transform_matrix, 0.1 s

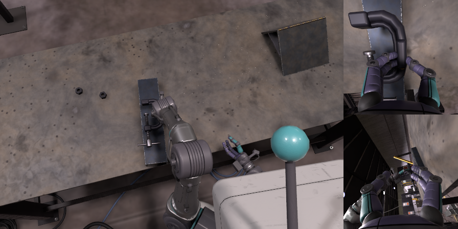R 307 166 107, 41 91 -1, -18 7 -98, 34, tips 0 -23 96, 8 22 97, -8 22 97. L 277 414 92, 16 21 -96, 51 -86 -10, 10, tips 0 12 95, 8 -10 95, -8 -7 96. Camera -14 187 1051, 30 19 -93, 51 -86 -1
right matrix: 0.892 -0.182 0.414 0.307 -0.409 0.069 0.910 0.166 -0.194 -0.981 -0.013 0.107; gripper: 0.034; thumb: 0.000 -0.023 0.096; index: 0.008 0.022 0.097; middle: -0.008 0.022 0.097
left matrix: 0.846 0.508 0.163 0.277 0.472 -0.855 0.212 0.414 0.247 -0.103 -0.964 0.092; gripper: 0.010; thumb: 0.000 0.012 0.095; index: 0.008 -0.010 0.095; middle: -0.008 -0.007 0.096

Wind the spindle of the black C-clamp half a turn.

right matrix: 0.892 -0.182 0.414 0.307 -0.409 0.069 0.910 0.166 -0.194 -0.981 -0.012 0.107
left matrix: 0.849 0.503 0.161 0.270 0.467 -0.858 0.215 0.420 0.246 -0.107 -0.963 0.072; gripper: 0.000; thumb: 0.000 -0.016 0.076; index: 0.008 0.014 0.079; middle: -0.008 0.023 0.067
